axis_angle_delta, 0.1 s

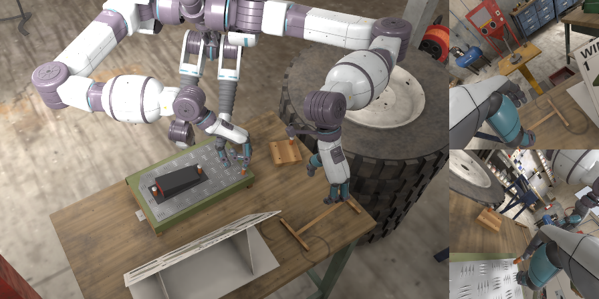R 621 246 128, 31 14 -94, -7 99 12, 17, tips 21 33 153, 22 87 155, 9 54 93. L 706 506 206, -13 -12 -99, -72 -67 17, 68, tips 22 -13 153, 33 -102 155, 9 -102 154. Base. Camera 1430 372 1255, -60 -12 -79, -19 98 0

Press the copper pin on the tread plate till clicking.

right position: 0.0 -0.1 -1.4; rotation: -0.96 0.28 -0.04 0.7; gripper: 1.6; thumb: 0.0 0.1 0.0; index: 0.1 -0.4 -0.1; middle: 0.0 0.0 0.0
left position: 0.1 0.0 -0.1; gripper: 6.9; thumb: 0.0 0.0 0.0; index: 0.0 0.0 0.0; middle: 0.0 0.0 0.0
base: 0.0 0.0 0.0
